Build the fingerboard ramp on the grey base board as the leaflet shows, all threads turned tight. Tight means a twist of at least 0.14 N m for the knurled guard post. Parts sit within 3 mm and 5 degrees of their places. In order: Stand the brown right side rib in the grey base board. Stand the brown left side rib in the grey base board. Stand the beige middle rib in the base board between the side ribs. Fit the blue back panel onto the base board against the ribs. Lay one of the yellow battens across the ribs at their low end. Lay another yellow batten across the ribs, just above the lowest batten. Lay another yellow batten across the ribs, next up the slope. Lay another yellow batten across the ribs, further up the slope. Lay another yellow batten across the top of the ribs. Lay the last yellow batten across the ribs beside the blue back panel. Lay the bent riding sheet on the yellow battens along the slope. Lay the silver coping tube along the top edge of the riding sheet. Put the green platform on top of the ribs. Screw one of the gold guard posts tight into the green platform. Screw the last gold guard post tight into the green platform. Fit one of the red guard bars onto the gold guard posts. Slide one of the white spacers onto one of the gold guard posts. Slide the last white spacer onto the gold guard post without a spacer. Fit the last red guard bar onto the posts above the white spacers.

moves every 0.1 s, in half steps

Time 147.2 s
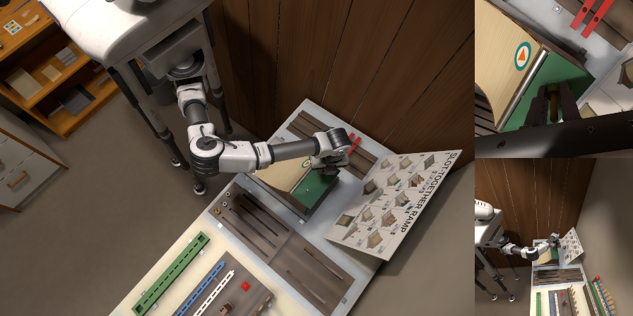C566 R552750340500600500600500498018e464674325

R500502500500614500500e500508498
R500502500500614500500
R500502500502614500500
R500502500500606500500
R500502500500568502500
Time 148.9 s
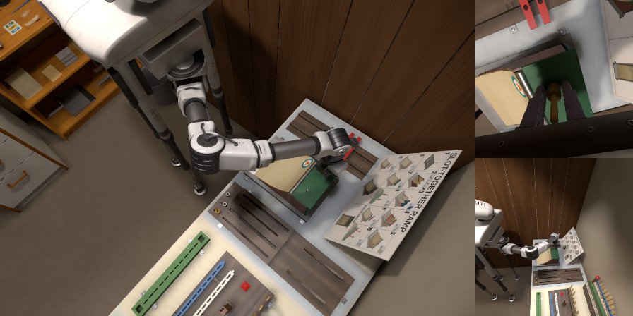C566 R552750340499600499574500433025e465673325

R500500498500388500500
R500498500500386500500
R500500500500386500500
R500500500500386500500
R500500498500386500500
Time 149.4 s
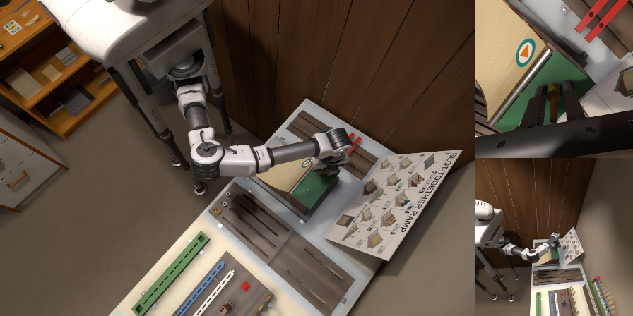C566 R552750340499600500595501530025e464679323

R500500500500386500500
R500500500500388498500
R498500500500388500500
R500500500500386500500
R500500500500386500500
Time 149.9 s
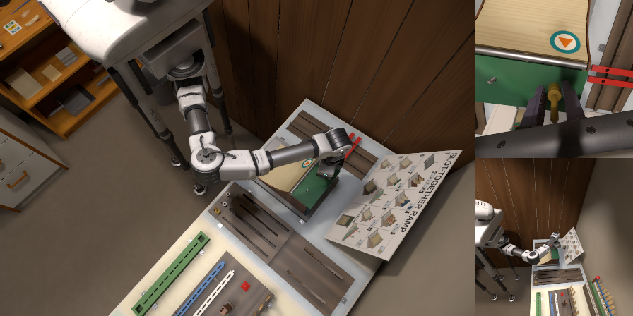C566 R552750340499600500522501597025e464684322

R500500500500388500500
R500500500500388500500
R500502500500386500500
R500502500500386500500
R500500500500386498500
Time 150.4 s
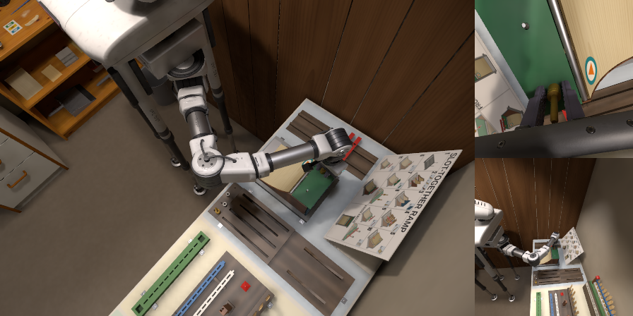C566 R552750340499600499428500569025e464688321

R500500500500386498500
R498500500500388500500
R500500500500388502500
R500500500500386500500
R500500500500386500500
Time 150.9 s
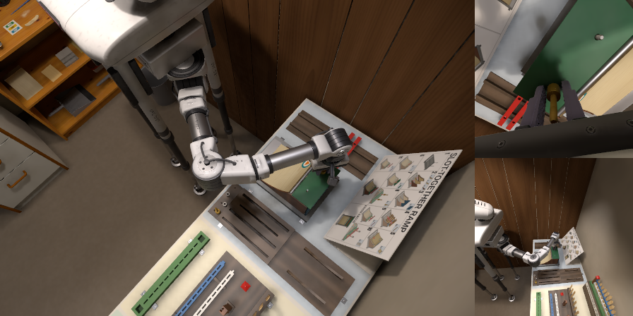C566 R552750340499600500404499473025e463691321

R500500500500386500500
R500500500500386500500
R500500500500388500500
R500500500500388500500
R500500500500394500500
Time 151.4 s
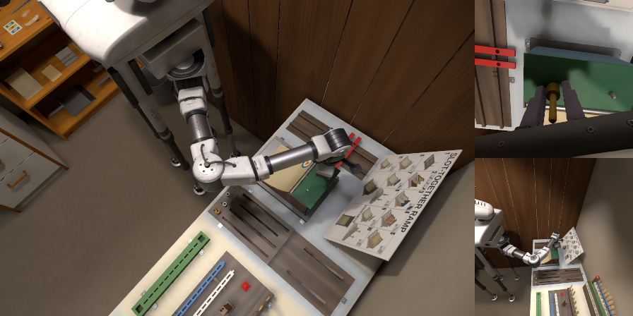C566 R552750340499600500475500403025e464694320

R500500500500432500500
R500500500500474500500
hold
R500500500500500500488
hold
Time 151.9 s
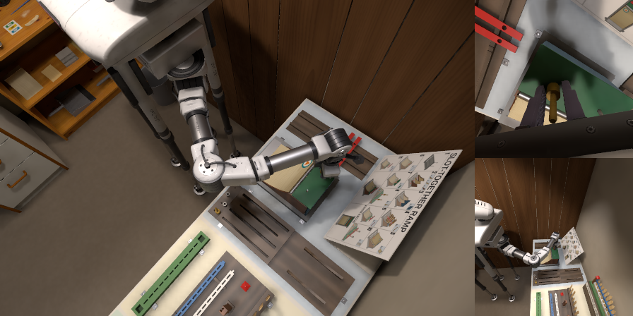C566 R552750340499600500505500400025e464694320

hold
hold
hold
hold
R500500498500508500494
R500500498500548500500e498502500
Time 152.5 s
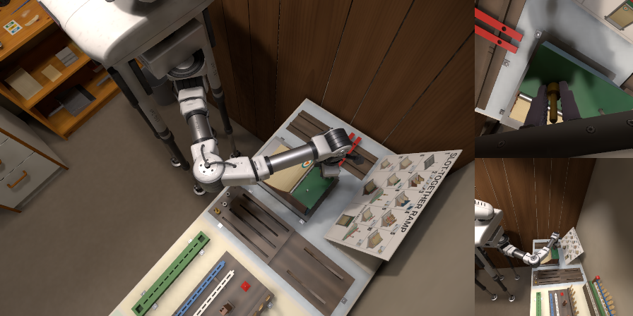C566 R552750340499600500499500400018e464694320

R500500498500590500500
R500500498500610500500
R500500498500614500500
R500500498500616500500
R500500498500616500500
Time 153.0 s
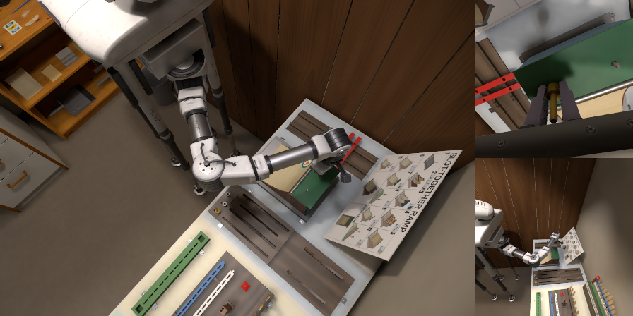C566 R552750340500600500416500446018e463692321

R500500498500616500500
R499500498500616500500e502496500
R499500498500616500500
R499500498500616500500
R499500498500616500500
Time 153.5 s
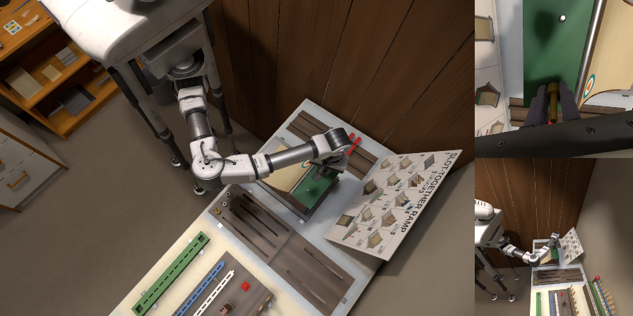C566 R552750340500600499411500546018e463690321

R499500498500616500500
R499500498502616500500
R499498498502616500500
R499498498500616502500
R498498500500616502500
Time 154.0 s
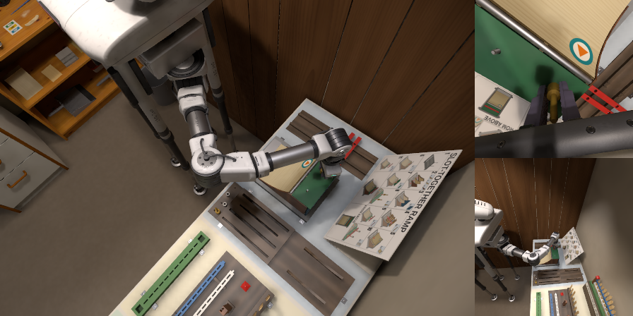C566 R552750340500600500496500600018e464686321

R498498500500614500500
R498498500500614500500
R498498500500616500500
R498498500502616500500
R498498500502616500500
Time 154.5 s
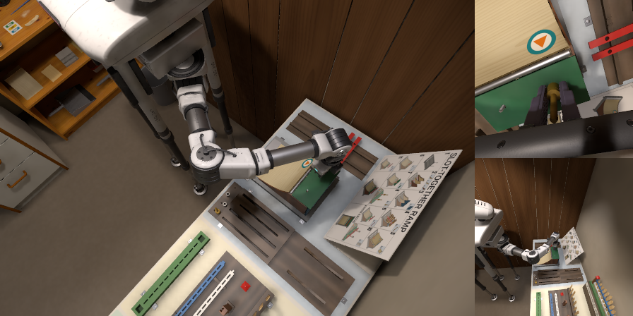C566 R552750340500600500584500554018e464681322

R498498500500616500500
R500498502500614500500
R500498502502614500500
R500498502502614500500e502482507
R500498502500614502500
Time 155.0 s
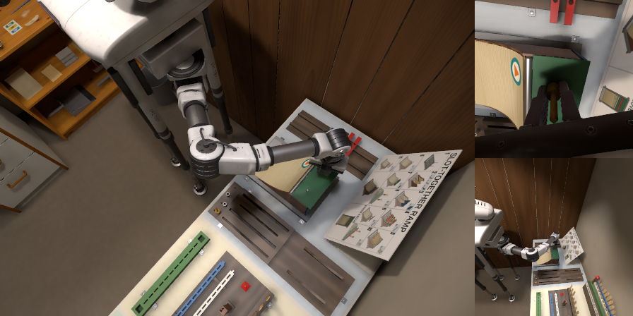C566 R552750340500600500589500454018e464676324

R500498502500614500500
R500498500500606500500
R500498500500568500500
hold
R502498500500504500500
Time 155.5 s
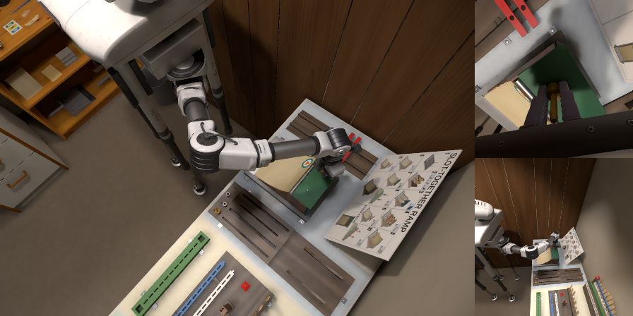C566 R552750340500600499546500411018e465671326

hold
R502498500500500500510
R502498500500500500507
hold
hold
R498500500500492500500
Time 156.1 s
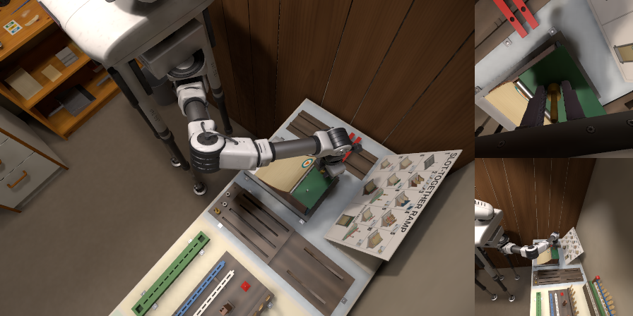C566 R552750340500600499546499411025e465671326

R498500500500454500500
R498500500500412500500
R500500500500390500500
R500502500500386500500
R500500500500386500500
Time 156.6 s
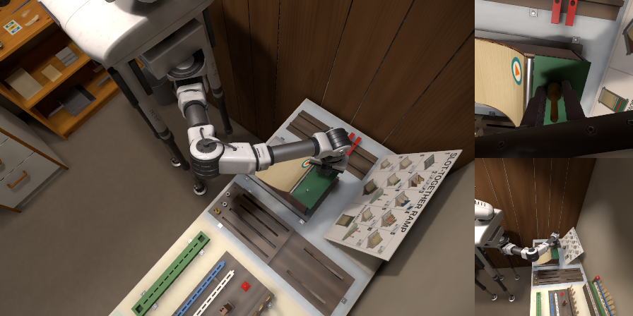C566 R552750340500600500597500475025e464676324

R500500498500386500500
R500500500500386500500
R500500500500386500500
R500500500500386500500
R500500500500386500500
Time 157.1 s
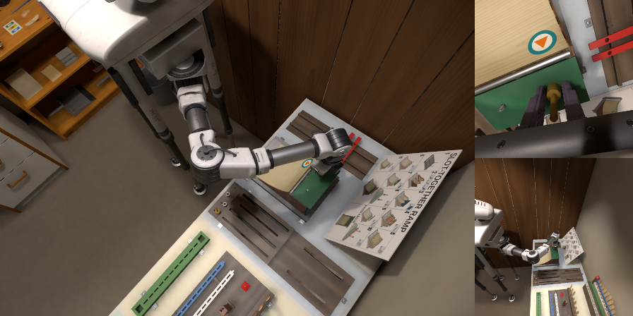C566 R552750340499600500570501571025e464681323

R499502498498386500500
R500500498500386498500
R500500500500386500500
R500500500500386500500
R500500502500386500500
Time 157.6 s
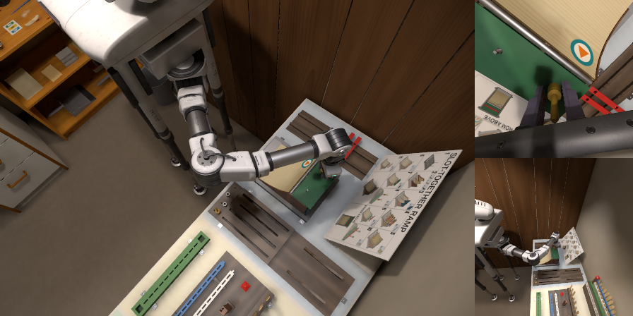C566 R552750340499600500473500596025e464686322

R500500500500386500500
R500500500500386500500
R500500500500386500500
R500500500500386500500
R500500500500386500500
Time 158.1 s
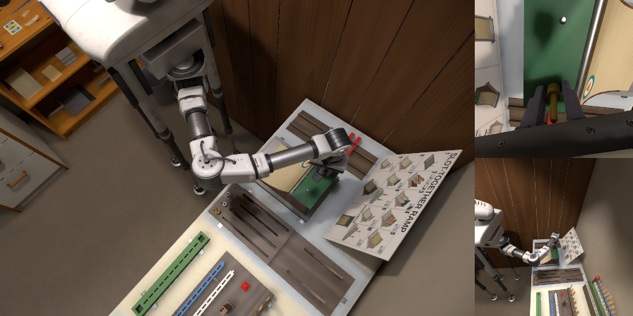C566 R552750340499600499403500526025e463689321

R500500500500386500500
R500500500500386500500
R500500500500386500500
R500500500500386500500
R500500500500386500500
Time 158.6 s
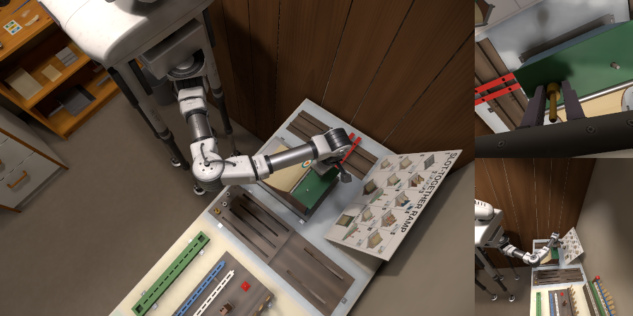C566 R552750340500600499429499429025e463692321

R500500500500386500500
R500500500500386500500e502518499
R500500500500394500500
R500502500500432500500
R500502500500474500500
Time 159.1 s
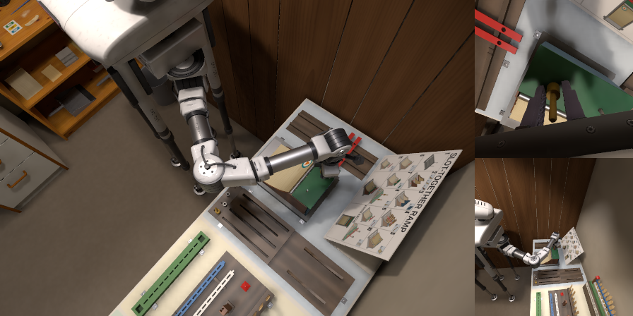C566 R552750340500600500504500400025e463695320

R500500500
R500500500500500500488
hold
hold
hold
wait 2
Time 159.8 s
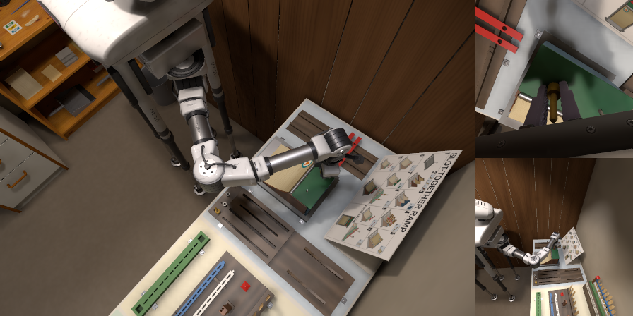C566 R552750340500600500504500400018e464695320

R500500498500508500493
R500500498500548500504
R500500498500588500500
R500500498500610500500
R500500498500616500500
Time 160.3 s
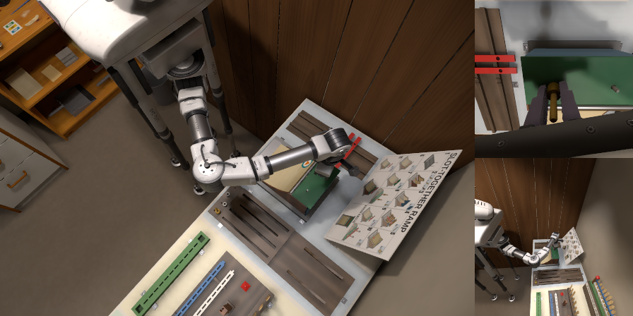C566 R552750340500600500444500417018e463694320

R500500498500616500500
R500500498500616500500
R499500498500616500500
R499498498500616500500
R499498498502616500500
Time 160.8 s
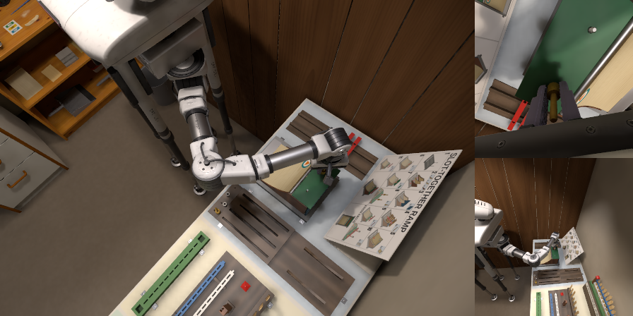C566 R552750340500600499400500507018e463691321

R499498498502616500500
R499498498500616500500
R499498498500614502500
R499498498500614502500
R499498498500616502500
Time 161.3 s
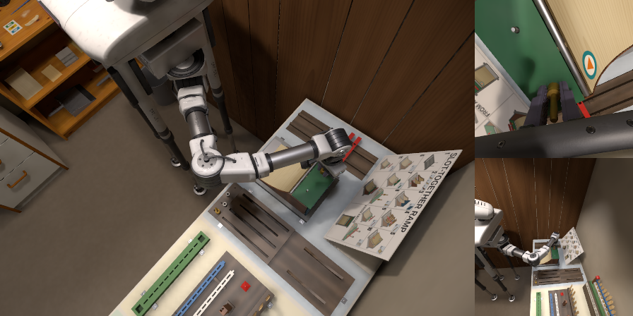C566 R552750340500600500455500589018e463688321

R499498498500616502500e500490502
R499498498500616502500
R498498500500616500500
R498498500500616500500
R498498500500616500500
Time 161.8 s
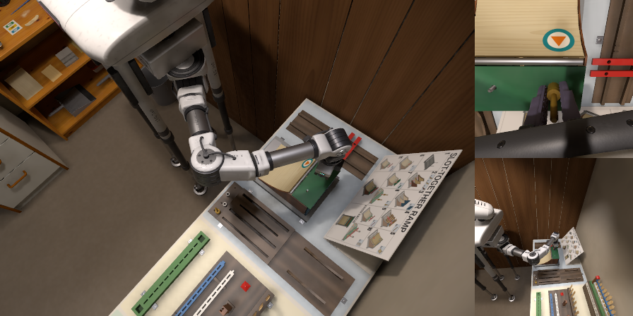C566 R552750340500600500556500583018e463684322

R498498500500616502500
R498498500501614502500
R498498500502614500500
R500498500500614500500
R500498500500614500500
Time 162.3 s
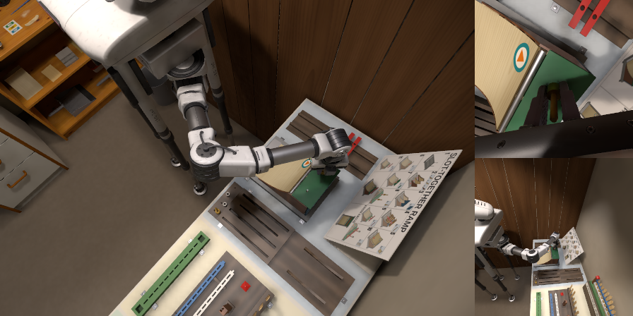C566 R552750340500600500600500494018e464679323

R500498500500614502500
R500498500500614502500
R500498500500614500500e502480507
R500498500500606500500
R500498500500568500500
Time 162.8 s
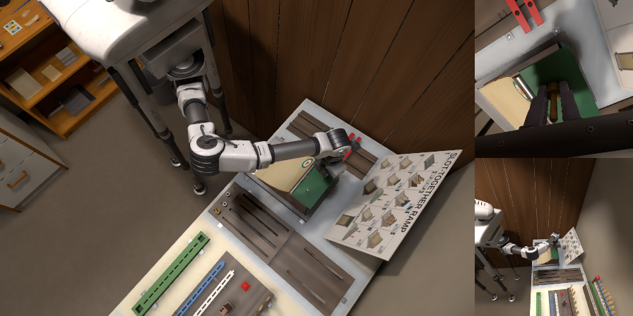C566 R552750340500600500550500413018e464673325

R500498500500526500500
hold
hold
R502498500500500500500
hold
R500498500500500500510
R500498500500500500507
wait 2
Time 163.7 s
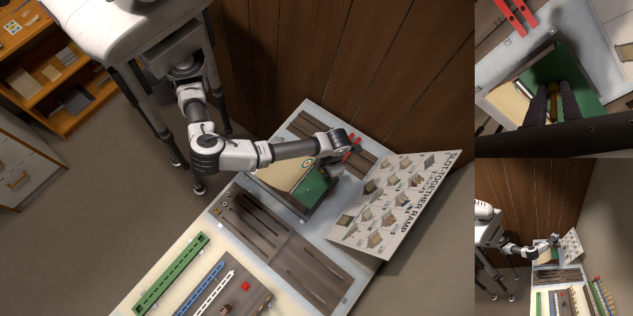C566 R552750340500600500545500411027e465672326

hold
hold
R500500500500474500500
R500500500500430500500
R500500500500398500500
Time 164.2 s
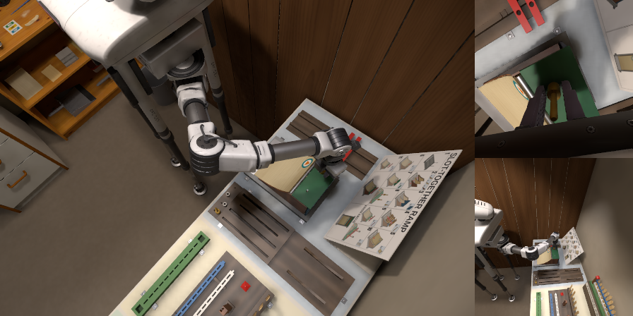C566 R552750340500600500564500424025e464673325

R500502500500388500500
R500500500500386500500
R500500500500386500500
R500500500500386500500
R498502500500386500500
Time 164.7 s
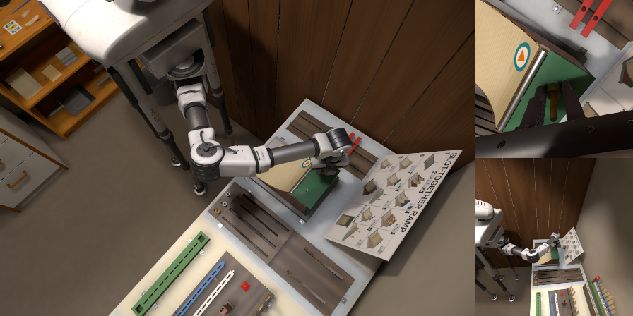C566 R552750340499600500599501517025e464679323

R500500500500386500500
R500500500500386498500
R500500500500386498500
R500500500500386500500
R500500500498386500500
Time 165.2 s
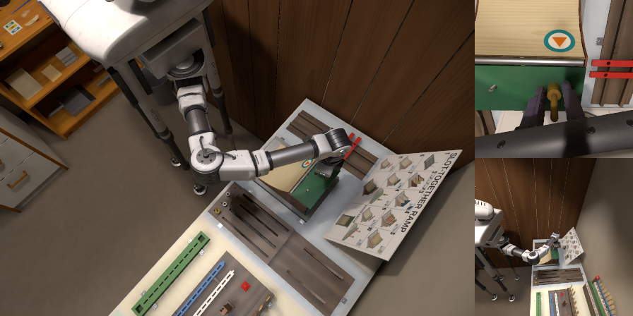C566 R552750340499600500535500594025e463684322

R500500498500386500500
R500500500500386500500
R500500500500386500500
R500500500500386500500
R500500500500386500500e497520497
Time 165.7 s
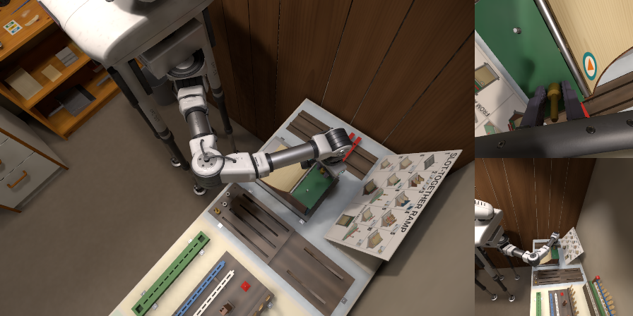C566 R552750340499600499437500577025e464688321

R500500500500386500500
R498500500500386500500
R500500500500386500500
R500500500500386500500
R500500500500386500500
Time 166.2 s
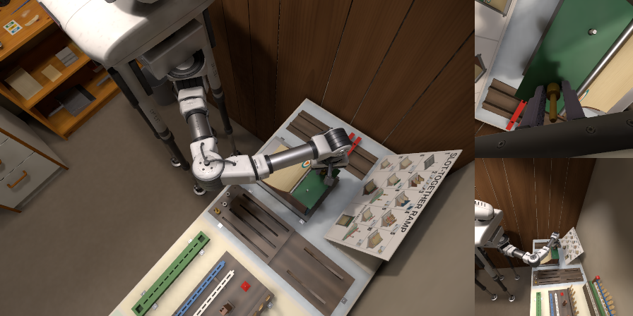C566 R552750340499600499401499484025e463692321

R500500500500386500500
R500500500500386500500
R500500500500386500500
R500500500500386500500
R500500500500386500500
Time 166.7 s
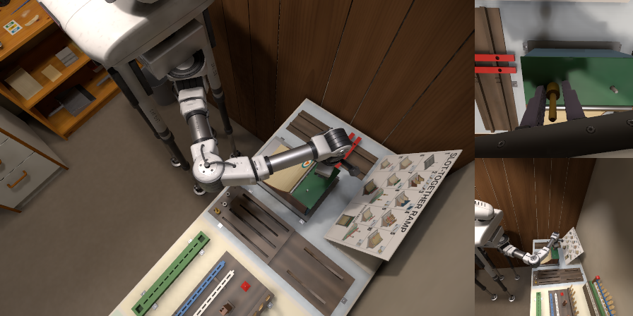C566 R552750340500600499464499407025e463694320

R500500500500410500500
R500500500500454500500
hold
hold
R500500500500502500488
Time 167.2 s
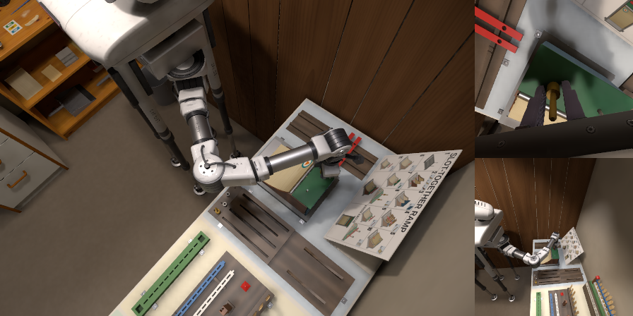C566 R552750340500600500505500400025e463695320

hold
hold
hold
hold
hold
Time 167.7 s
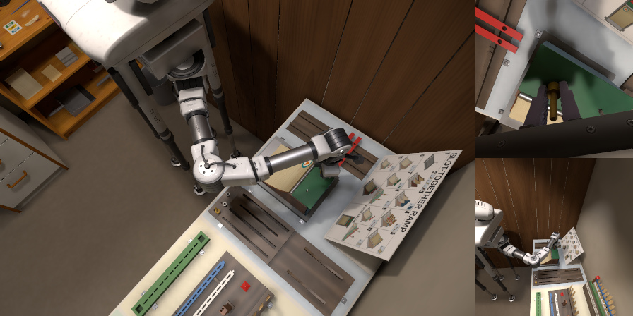C566 R552750340500600500504500400018e463695320

R500500498500524500500
R500500498500568500494
R500500498500602500500
R500500498500614500500
R500500498500616500500e500496500
